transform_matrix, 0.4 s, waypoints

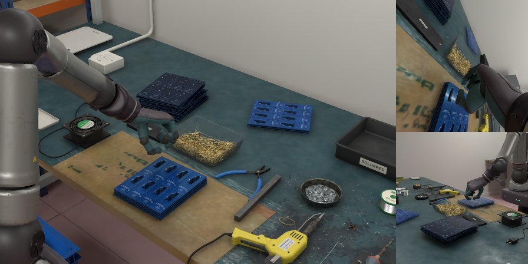R 531 88 50, 1 -44 -90, 99 -10 6, 4, tips 17 33 107, 18 61 108, 7 44 74, -10 40 66, -22 39 60. Base. Camera -263 -746 821, 63 57 -53, 67 -74 -1
matrix: 0.115 0.993 0.006 0.531 0.894 -0.101 -0.436 0.088 -0.432 0.055 -0.900 0.050; gripper: 0.004; thumb: 0.017 0.033 0.107; index: 0.018 0.061 0.108; middle: 0.007 0.044 0.074; ring: -0.010 0.040 0.066; little: -0.022 0.039 0.060
base: 0.000 0.000 0.000

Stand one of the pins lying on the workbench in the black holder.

matrix: 0.151 0.988 -0.001 0.533 0.899 -0.138 -0.416 0.092 -0.412 0.062 -0.909 0.060; gripper: 0.007; thumb: 0.017 0.031 0.107; index: 0.018 0.063 0.108; little: -0.021 0.039 0.059
base: -0.001 0.000 0.000
